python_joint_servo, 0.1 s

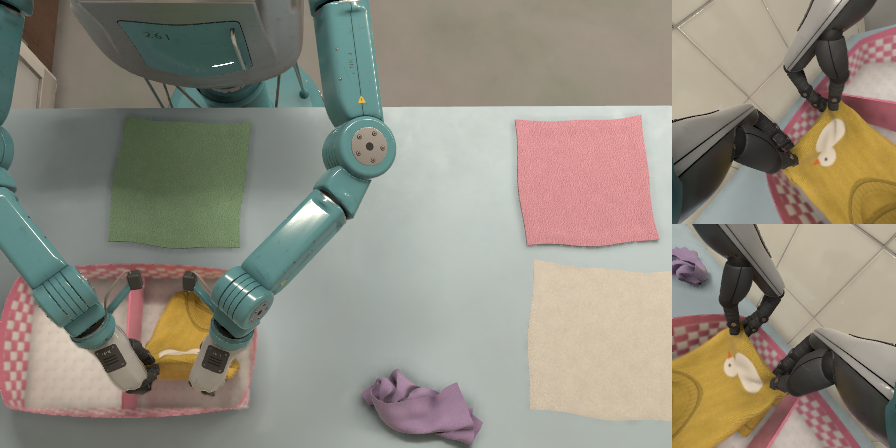R joints 87 15 -75 60 62 -55 28, 693 -47 897, -1 13 -99, 94 35 4, 0, tips 16 38 125, 20 52 126, 6 52 126. L joints 85 15 -69 60 59 -58 27, 693 53 896, -1 -13 -99, -94 34 -3, 1, tips 16 -37 125, 21 -54 126, 2 -52 125. Torso joints 240. Base. Camera 725 262 2042, -23 0 -97, -1 100 0
right.servo_j([1.525, 0.260, -1.307, 1.046, 1.089, -0.959, 0.487])
right.gripper.move(0.000)
right.move_thumb(0.016, 0.038, 0.125)
right.move_index(0.020, 0.052, 0.126)
right.move_middle(0.006, 0.052, 0.126)
left.servo_j([1.478, 0.258, -1.212, 1.053, 1.023, -1.006, 0.465])
left.gripper.move(0.001)
left.move_thumb(0.016, -0.037, 0.125)
left.move_index(0.021, -0.054, 0.126)
left.move_middle(0.002, -0.052, 0.125)
torso.move(0.240)
base.move(0.000, 0.000, 0.000)

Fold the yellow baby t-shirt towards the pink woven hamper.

right.servo_j([1.572, 0.290, -1.303, 1.122, 1.116, -1.036, 0.524])
right.move_thumb(0.019, 0.072, 0.109)
right.move_index(0.019, 0.031, 0.115)
right.move_middle(0.005, 0.038, 0.119)
left.servo_j([1.530, 0.291, -1.222, 1.133, 1.058, -1.081, 0.512])
left.gripper.move(0.000)
left.move_thumb(0.019, -0.071, 0.108)
left.move_index(0.019, -0.031, 0.115)
left.move_middle(0.005, -0.041, 0.119)
